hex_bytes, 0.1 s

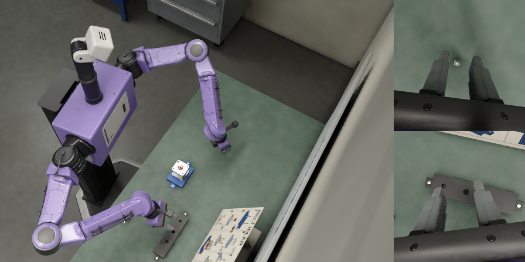R -45 1640 501, 53 85 -7, -13 0 -99, 41. L 199 1710 887, 32 94 13, 38 -1 -92, 31. Base. Camera 1775, 3 87 49, 100 -4 0

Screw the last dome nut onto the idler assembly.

80080080080080080091A7E37FF8358177207B9B50800800800
